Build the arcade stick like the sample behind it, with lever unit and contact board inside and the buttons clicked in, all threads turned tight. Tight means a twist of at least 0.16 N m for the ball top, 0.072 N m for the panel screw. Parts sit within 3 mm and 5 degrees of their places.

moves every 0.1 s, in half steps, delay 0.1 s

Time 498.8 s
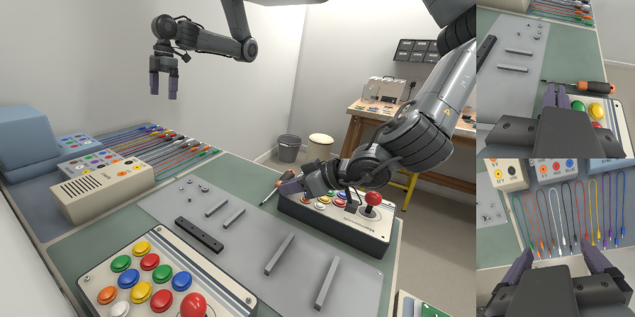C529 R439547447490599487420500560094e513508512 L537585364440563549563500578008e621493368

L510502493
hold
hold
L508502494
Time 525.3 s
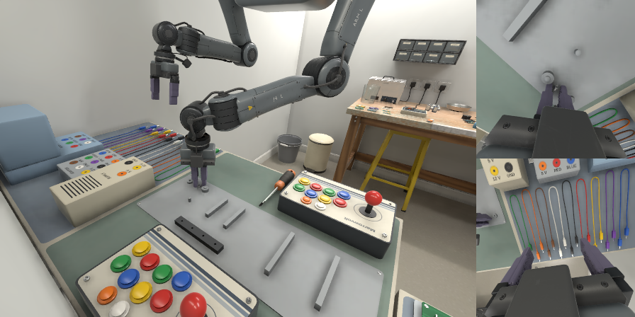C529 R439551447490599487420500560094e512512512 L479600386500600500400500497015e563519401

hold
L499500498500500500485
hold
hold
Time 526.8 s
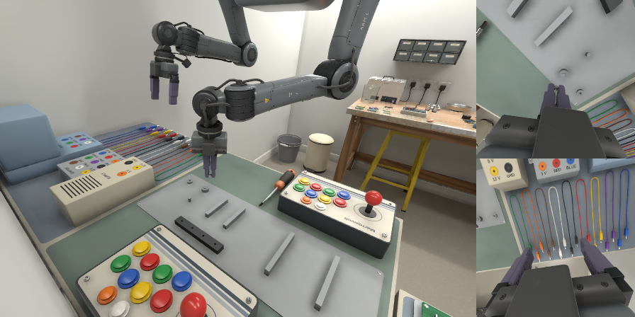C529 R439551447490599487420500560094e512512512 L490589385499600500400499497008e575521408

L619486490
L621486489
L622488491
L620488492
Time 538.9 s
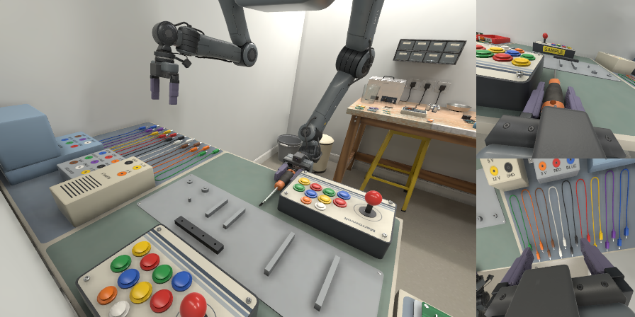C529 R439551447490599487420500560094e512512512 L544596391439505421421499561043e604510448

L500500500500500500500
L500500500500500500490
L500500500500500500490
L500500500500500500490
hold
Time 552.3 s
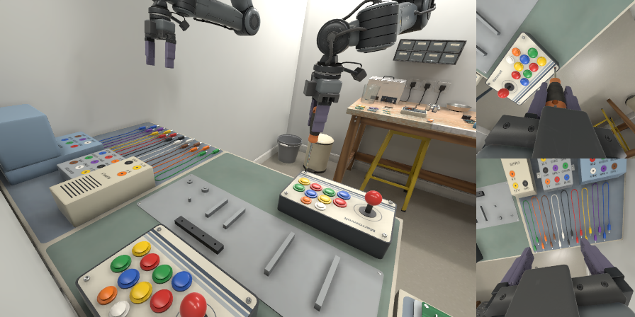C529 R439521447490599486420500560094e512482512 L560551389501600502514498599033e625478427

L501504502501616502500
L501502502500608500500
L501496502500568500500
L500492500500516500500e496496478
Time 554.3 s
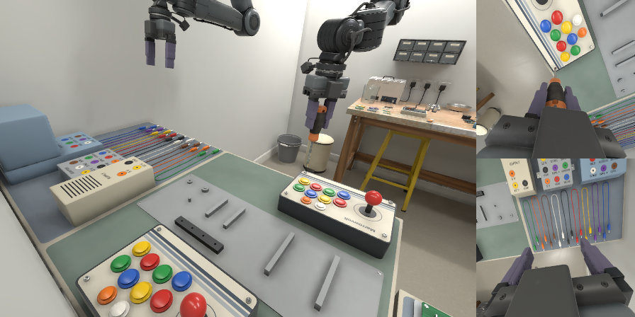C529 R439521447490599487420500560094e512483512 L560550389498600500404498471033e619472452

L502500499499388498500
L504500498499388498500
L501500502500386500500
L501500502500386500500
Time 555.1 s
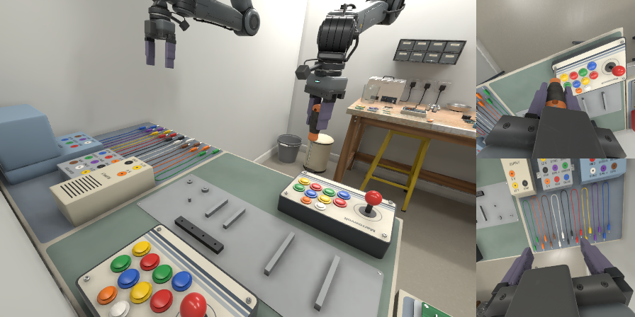C529 R439521447490599487420500560094e512483512 L560550389500600499543499410033e618472453

L502500499
hold
hold
L500506500500502500500
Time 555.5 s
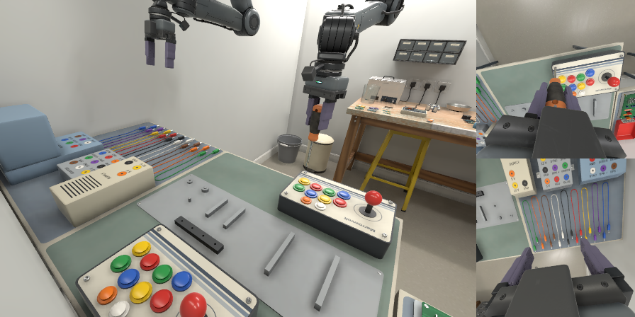C529 R439521447490599487420500560094e512483512 L560550389501600499552499415033e617472454

L498512501500512500500e503498501
L499508498498550501500e510494498
L502504499500590500500
L499504498497606499500
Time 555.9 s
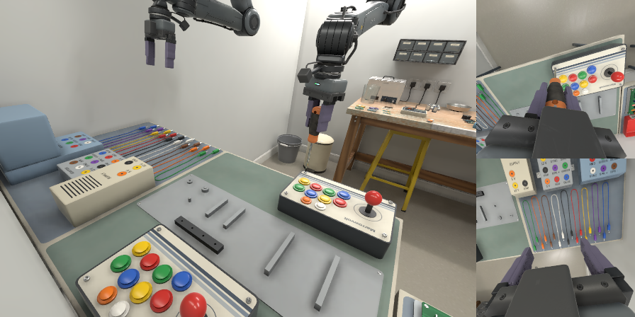C529 R439521447490599487420500560094e512483512 L560551389500600499536499407033e617471455

L501504497500614500500
L499504498498614501500
L501504497498614501500
L499504498498618501500e515506475
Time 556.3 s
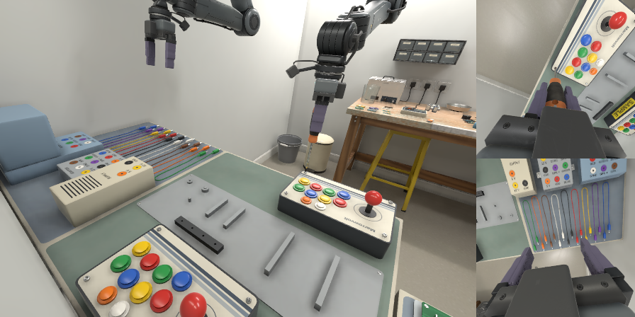C529 R439521447490599487420500560094e512483512 L560551389499600499456499410033e619471454

L499504498498616501500
L499504498498616501500
L497504499498614501500
L497504499498616501500
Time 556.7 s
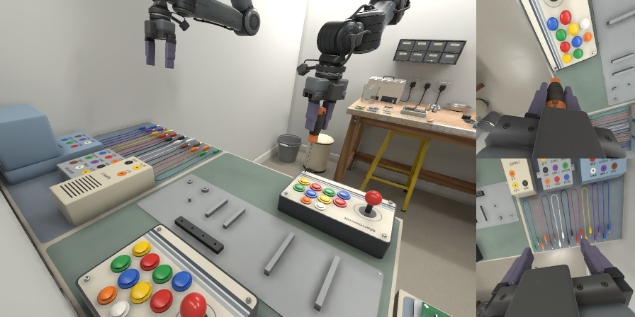C529 R439521447490599487420500560094e512482512 L560551389498600500403499476033e619473450

L497504499498616501500e517516443
L497504499498616501500
L497504499498616501500
L498504501500616500500e539506409
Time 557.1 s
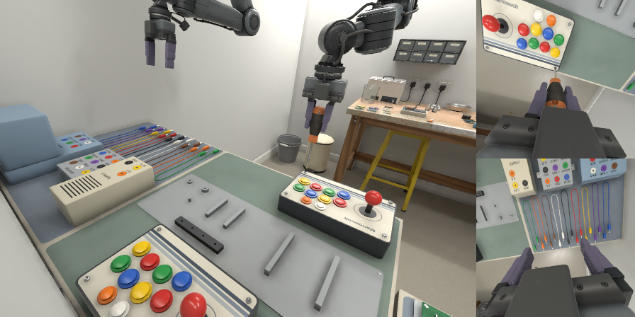C529 R439521447490599487420500560094e512483512 L560551389499600501419499559033e621476441

L498504501501616502500
L498504501501616502500
L498504501499616503500
L499504503499616503500
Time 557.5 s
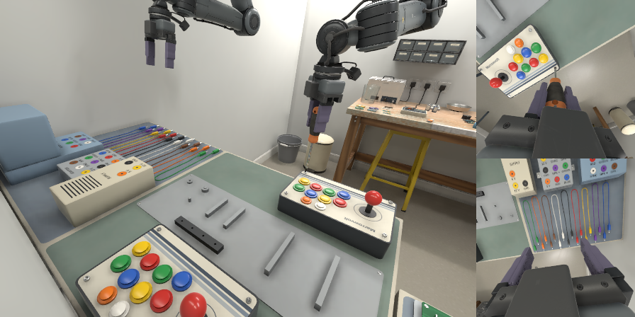C529 R439521447490599486420500560094e512482512 L560551389500600502493498600033e627477422

L499504503500616500500
L499504503500616500500e512482417
L501502502500608500500
L501496502500568500500
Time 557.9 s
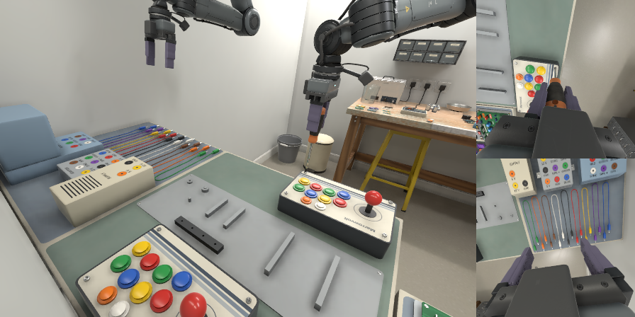C529 R439521447490599487420500560094e512483512 L560551389501600501572499570033e634472400

L500492500500516500500
L498492501500456500500e495504504
L498496501500408500500e493514537
L497500499500390500500
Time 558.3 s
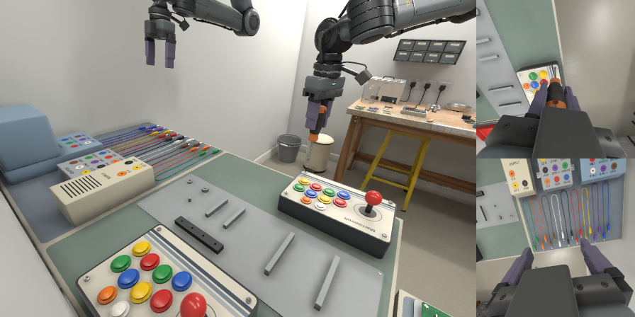C529 R439521447490599487420500560094e512483512 L560550390501600501581499559033e634471395

L500502500502386499500
L501500497500386500500e480518580
L499498498499386498500
L498500501500386500500
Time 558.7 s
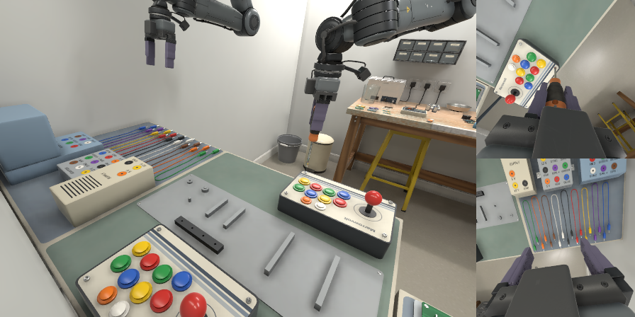C529 R439521447490599486420500560094e512483512 L560550389500600502509498600033e631475410

L499500498500386500500
L501498497500386500500e455502616
L499498498500386500500e458492617
L502500499499388498500
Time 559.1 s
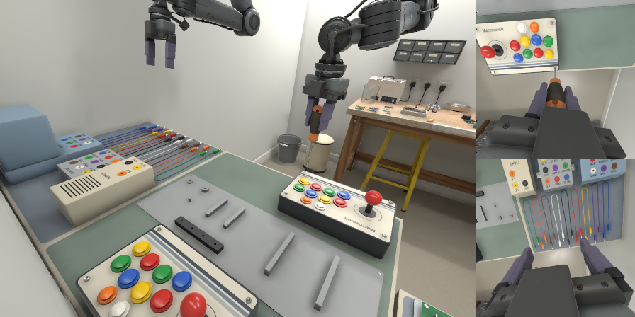C529 R439521447490599486420500560094e512482512 L560550389499600502429498571033e622478433

L502498495499388498500
L500496496498388501500
L500498500498386501500
L502498499499388498500
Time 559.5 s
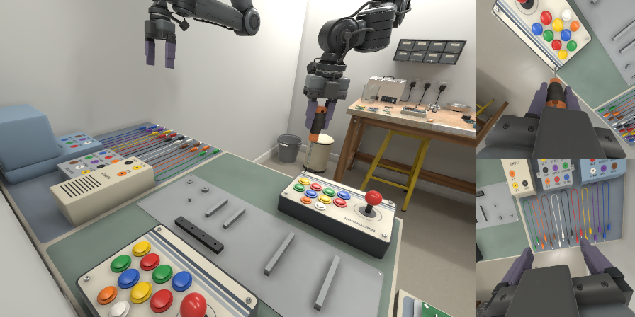C529 R439521447490599487420500560094e512482512 L560550389498600501400499491033e618474448

L500498500500388500500
L500500500498386501500
L503500501497386499500
L502498499499388498500
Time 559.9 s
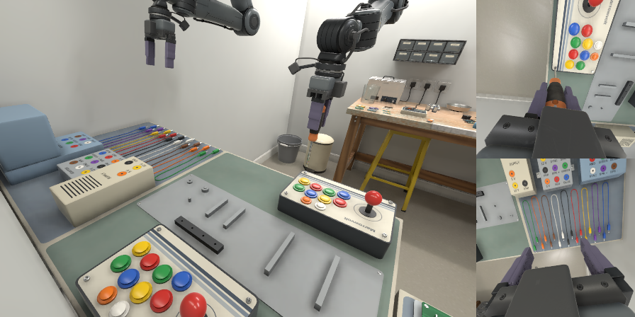C529 R439521447490599487420500560094e512482512 L560550389499600499442499418033e619471453

L500500500500388500500
L499500503500386500500
L501500502500394500500
L502500499497436499500
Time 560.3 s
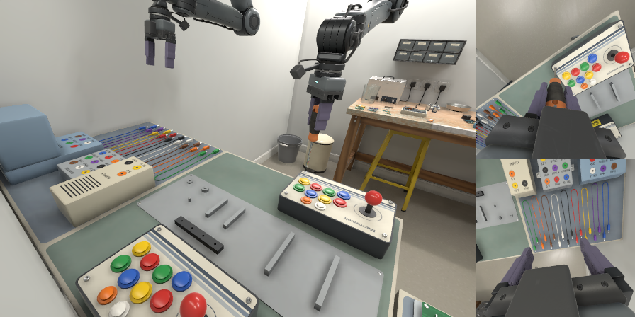C529 R439521447490599487420500560094e512482512 L560550389500600499525499403033e619470454

L500500500499478498500
hold
hold
hold
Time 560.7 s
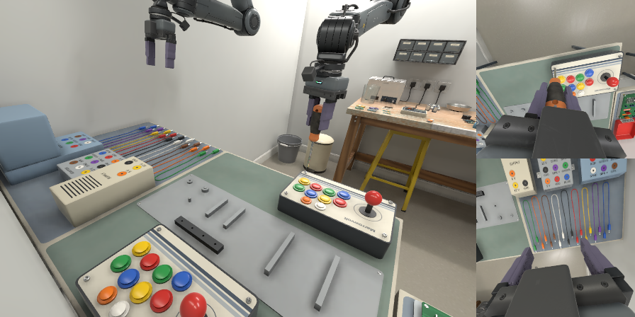C529 R439521447490599487420500560094e512482512 L561550389501600499552499415033e620471452

hold
L499506498500502500500
L499512498500512500500
L499508498499550503500
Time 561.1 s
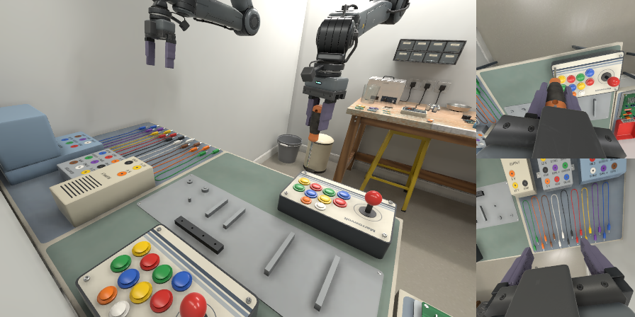C529 R439521447490599487420500560094e512482512 L560550389501600499551499414033e620471452

L502504499498588501500
L500504500498606501500
L501504497500610500500
L500504500500584500500e519504480
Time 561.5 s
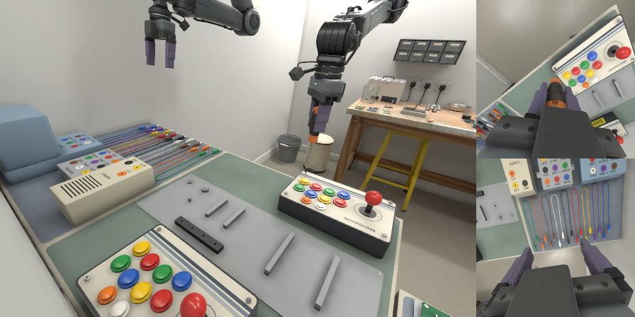C529 R439521447490599487420500560094e512482512 L560551389499600499497499400033e618470455

L502504499500554500500e508504489
L500504500498540501500
L500504500498540501500
L500504500499538498500
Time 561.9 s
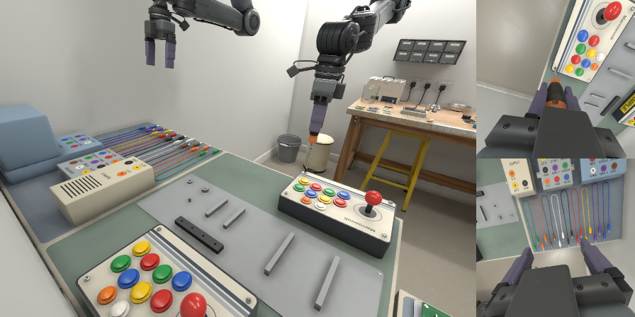C529 R439522447490599487420500560094e512483512 L560551389499600499451499413033e620471453

L499504498500544500500
L499504498500570500500
L500504500500600500500
L498504501498614501500e518512458
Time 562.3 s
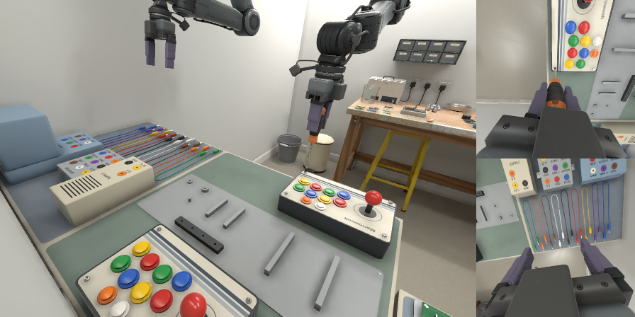C529 R439521447490599487420500560094e512483512 L560551389499600500422499438033e619472451

L498504501498616501500
L497504499500616500500e517516443
L497504499500616500500
L498504501499616503500
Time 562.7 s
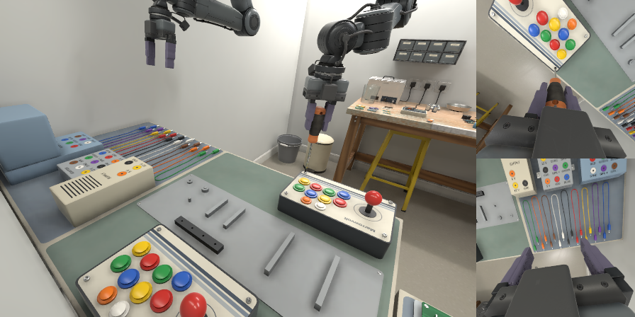C529 R439521447490599487420500560094e512483512 L560551389499600501402499520033e620476443

L498504501499614503500e549502393
L498504501500616500500
L498504501500616500500
L501504502500616500500
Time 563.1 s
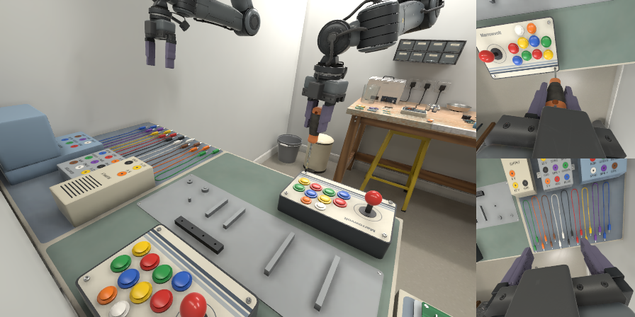C529 R439522447490599486420500560094e512483512 L559551389500600502452498588033e627477425

L501504502500616500500
L501504502500616500500
L504504503498616501500
L504504503498616501500
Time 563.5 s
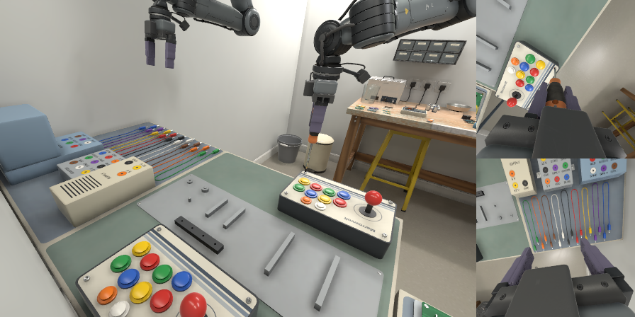C529 R439521447490599487420500560094e512483512 L559551389501600502536498593033e632474403

L503502501499606498500
L502498499499566498500
L502492499499518498500
L502490499500458500500
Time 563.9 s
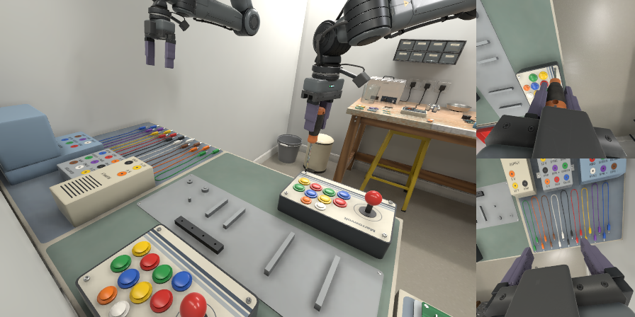C529 R439521447490599487420500560094e512483512 L560551390501600501588498547033e634469389

L497496499500408500500e498520561
L500500500500388500500e493526583
L500500500500386500500
L499500498499388498500
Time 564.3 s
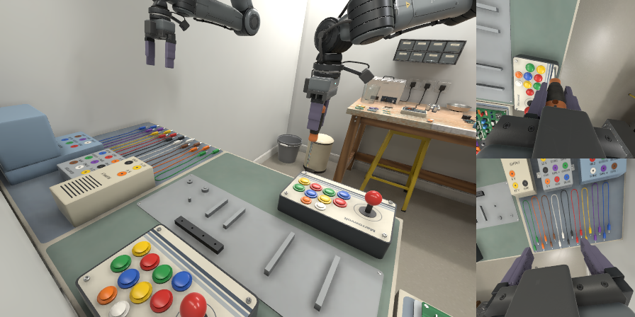C529 R439521447490599487420500560094e512483512 L560550390501600502550498587033e633473400

L499500498499386498500e478520581
L500500500500386500500
L502500499500386500500
L499500498500386500500
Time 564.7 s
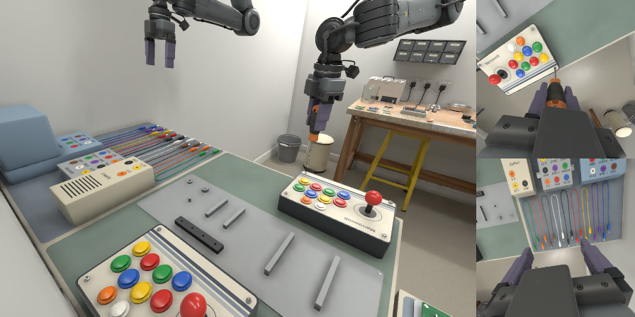C529 R439521447490599487420500560094e512482512 L560550389500600502466498594033e629477418

L499500498500386500500
L501498497500388500500
L501498497499388498500
L500498500499388498500
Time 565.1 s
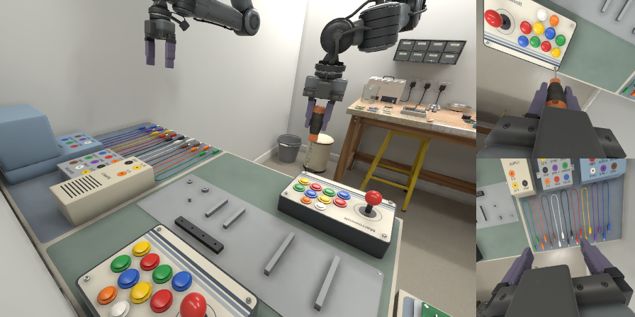C529 R439521447490599487420500560094e512482512 L560550389498600501406498534033e621477438

L502498499498386501500
L501498497498388501500
L501498497498388501500
L498498501498388501500
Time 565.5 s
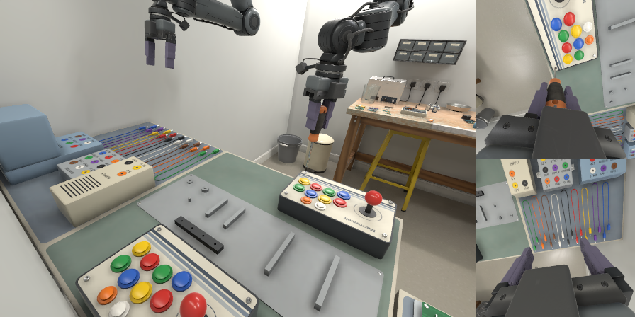C529 R439521447490599487420500560094e512482512 L560550389499600500413499450033e619473449

L502498499499388498500
L502500499500388500500
L498500501498386501500
L501500502499386498500
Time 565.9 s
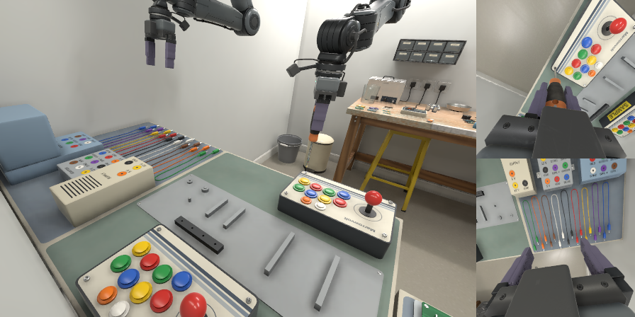C529 R439521447490599487420500560094e512482512 L560550389499600499482499402033e620471453

L503500501499396498500e506502493
L500500500500434500500e502500499
L500500500
hold
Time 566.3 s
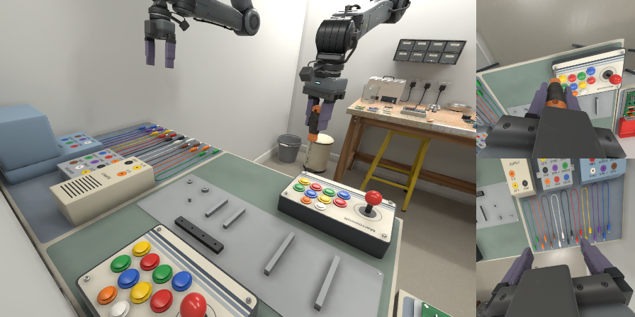C529 R439521447490599487420500560094e512482512 L560550389500600499551499414033e621470452

hold
hold
hold
L501506502500502500500
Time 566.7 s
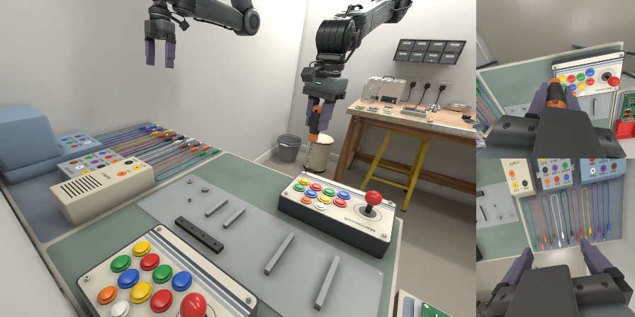C529 R439521447490599487420500560094e512482512 L560550389501600499552499414033e621470452

L501512502500510500500
L500508500500548500500e493502503
L498504496500588500500
L499504498500610500500
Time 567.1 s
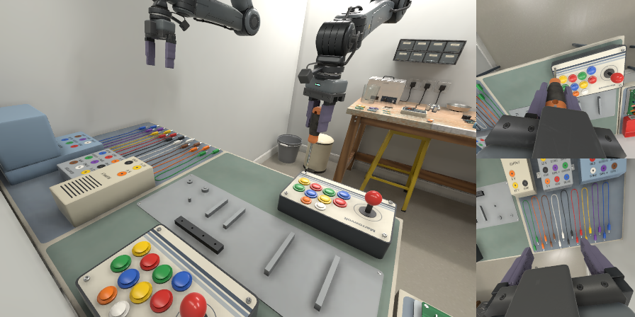C529 R439521447490599487420500560094e512482512 L560551389501600499538499407033e620471453

L499504498500608500500
L500504500500586500500
L500504500500554500500
L500504500500542500500
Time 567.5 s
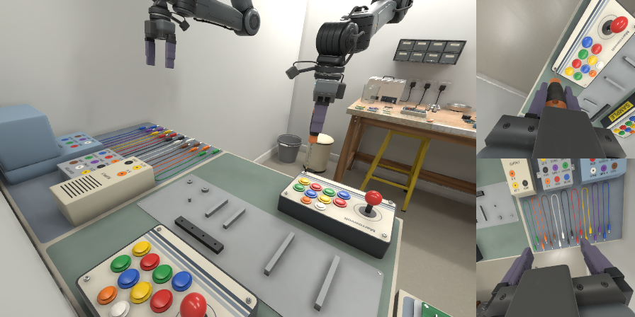C529 R439521447490599487420500560094e512482512 L560551389500600499466499406033e621471451

L500504500500538500500
L500504500500540500500
L500504500500544500500
L497504499498570501500
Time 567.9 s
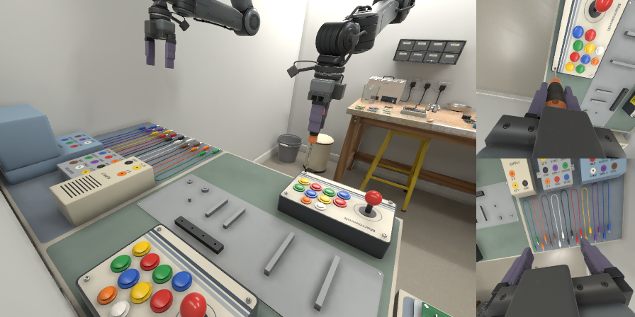C529 R439521447490599487420500560094e512482512 L560551389499600499438499421033e621471450

L499504498500600500500e516512464
L497504499498612501500
L499504498498616501500
L498504501498616501500
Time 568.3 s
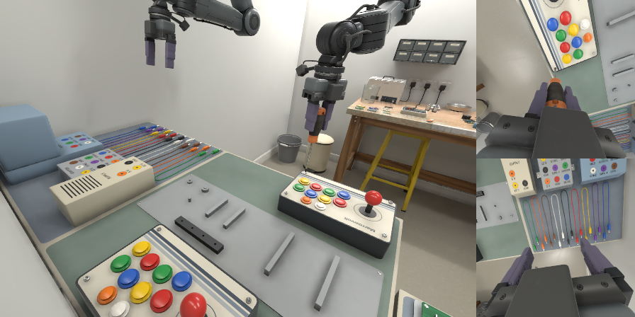C529 R439521447490599487420500560094e512482512 L560551389499600499403499476033e623473445

L497504499500616500500
L497504499500616500500e534506398
L498504501498616501500
L500504500501616502500
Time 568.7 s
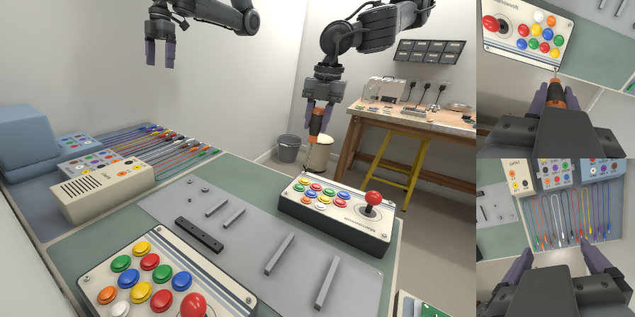C529 R439521447490599487420500560094e512482512 L559551389499600500419499559033e627476430

L498504501500614500500
L499504503498616501500
L501504502498616501500
L501504502500616500500
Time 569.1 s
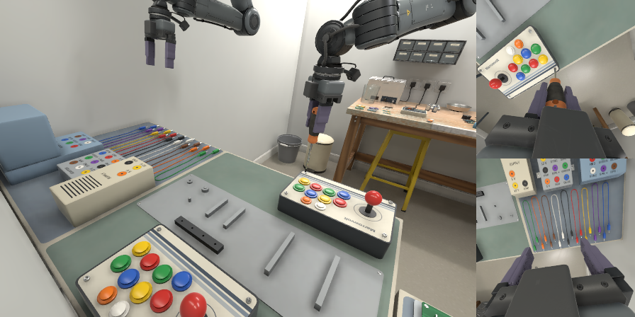C529 R439521447490599487420500560094e512482512 L559551389499600501493499600033e634473406

L500504500499616498500
L503504501500616500500e498484439
L503502501500608500500
L503498501498566501500
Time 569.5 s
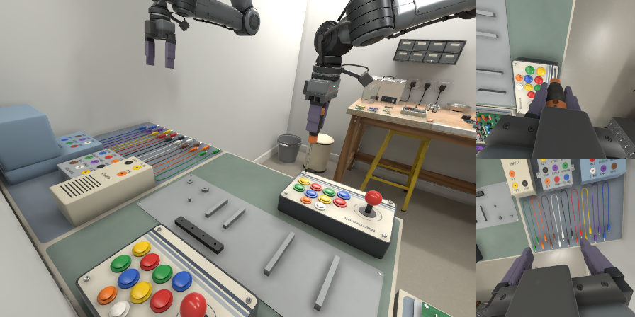C529 R439521447490599487420500560094e512482512 L560552389500600502572498569033e635469390

L500492500498516501500
L499490498499456498500
L497496499502410499500
L498500501500390500500
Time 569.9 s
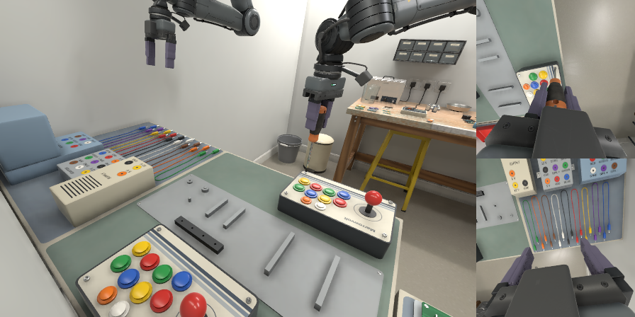C529 R439521447490599487420500560094e512483512 L560550389500600501581499558033e634468388

L500500500499386498500e501524577
L497500499500386500500
L500500500500386500500e492520586
L500500496499386498500
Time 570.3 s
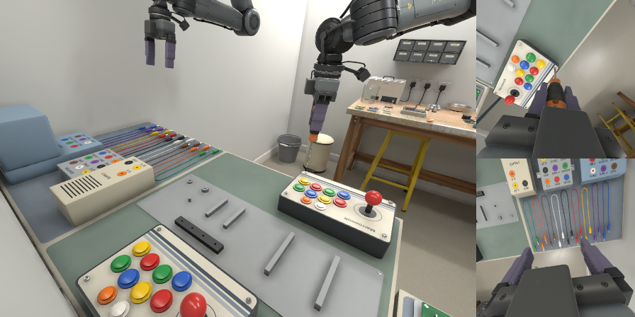C529 R439521447490599487420500560094e512482512 L559550390499600502510498600033e634472402

L499500498500386500500
L499500498500386500500
L502498499500386500500
L500498500500386500500
